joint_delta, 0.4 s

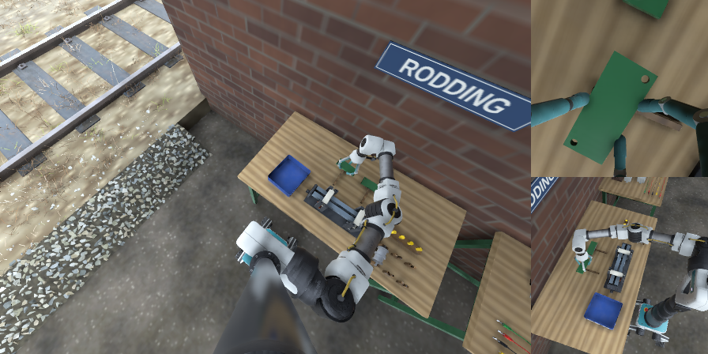R joints 76 13 -80 36 -103 83 28, 705 -97 71, -1 0 -100, -99 10 1, 58, tips 0 -47 202, 26 15 200, -25 15 200. Torso joints 469. Base. Camera 26 27 1119, 28 22 -93, 61 -79 -1

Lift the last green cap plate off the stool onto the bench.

R500464502418499479396485t500541492i486471492m514471492 B500500500
